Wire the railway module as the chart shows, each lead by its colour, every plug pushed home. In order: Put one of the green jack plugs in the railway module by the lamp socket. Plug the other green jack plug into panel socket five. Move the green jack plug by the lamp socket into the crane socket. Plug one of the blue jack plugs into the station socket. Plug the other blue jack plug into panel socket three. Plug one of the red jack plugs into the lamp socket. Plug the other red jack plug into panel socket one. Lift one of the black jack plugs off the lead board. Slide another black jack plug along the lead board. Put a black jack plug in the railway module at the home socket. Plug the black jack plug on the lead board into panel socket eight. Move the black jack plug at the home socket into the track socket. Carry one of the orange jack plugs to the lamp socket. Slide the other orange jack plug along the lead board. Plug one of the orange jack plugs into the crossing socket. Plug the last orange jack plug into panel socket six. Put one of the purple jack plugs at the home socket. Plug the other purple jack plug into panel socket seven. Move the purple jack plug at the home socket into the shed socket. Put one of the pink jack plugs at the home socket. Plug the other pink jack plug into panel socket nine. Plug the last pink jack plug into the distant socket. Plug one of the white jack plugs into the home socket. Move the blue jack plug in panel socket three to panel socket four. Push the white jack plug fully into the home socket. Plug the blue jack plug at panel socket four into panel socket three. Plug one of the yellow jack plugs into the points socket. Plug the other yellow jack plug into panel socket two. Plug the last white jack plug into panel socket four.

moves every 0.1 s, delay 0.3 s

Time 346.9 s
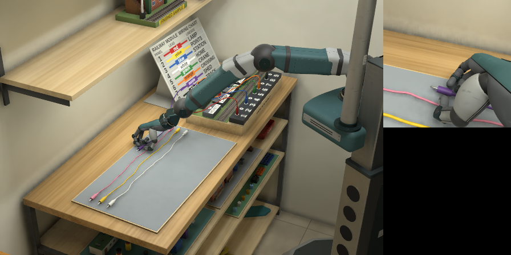C531 R455815732467586461423500563011t517528606i517565608m506543574e567719730

Rt501505500i501495500
Rt500505500
Ri501495500
Ri500495500
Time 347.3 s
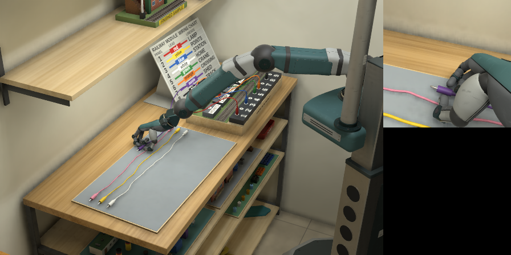C531 R455815732467586461423500563009t518530606i518564608m506543574e567719730

Ri500495500
Rt499502500i500495500
Ri500500499
Rt500501499i500498499m500500499
